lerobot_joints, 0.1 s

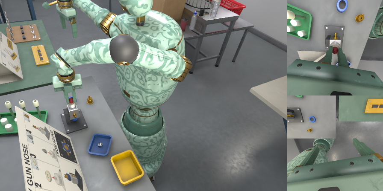R joints 154 75 -101 132 -106 142 -173, 298 -311 314, 0 1 -100, 0 -100 -1, 110. L joints 134 1 -125 93 147 -71 158, 462 -15 147, 0 0 -100, -92 39 0, 18. Torso joints 266. Base. Camera 719 691 821, -53 -53 -66, -75 65 9
{"right_j1.pos": 153.6, "right_j2.pos": 75.0, "right_j3.pos": -101.0, "right_j4.pos": 131.8, "right_j5.pos": -106.5, "right_j6.pos": 141.5, "right_j7.pos": -172.5, "right_grip.pos": 100, "left_j1.pos": 133.9, "left_j2.pos": 0.9, "left_j3.pos": -124.5, "left_j4.pos": 92.7, "left_j5.pos": 146.9, "left_j6.pos": -71.1, "left_j7.pos": 157.5, "left_grip.pos": 16, "t1.pos": 265.9, "forward.pos": 0.0, "left.pos": 0.0, "turn_left.pos": 0.0}

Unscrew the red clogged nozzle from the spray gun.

{"right_j1.pos": 153.6, "right_j2.pos": 75.0, "right_j3.pos": -101.0, "right_j4.pos": 131.8, "right_j5.pos": -106.5, "right_j6.pos": 141.5, "right_j7.pos": -172.5, "right_grip.pos": 100, "left_j1.pos": 133.7, "left_j2.pos": 1.0, "left_j3.pos": -124.6, "left_j4.pos": 92.5, "left_j5.pos": 146.9, "left_j6.pos": -71.2, "left_j7.pos": 157.4, "left_grip.pos": 28, "t1.pos": 265.9, "forward.pos": 0.0, "left.pos": 0.0, "turn_left.pos": 0.0}
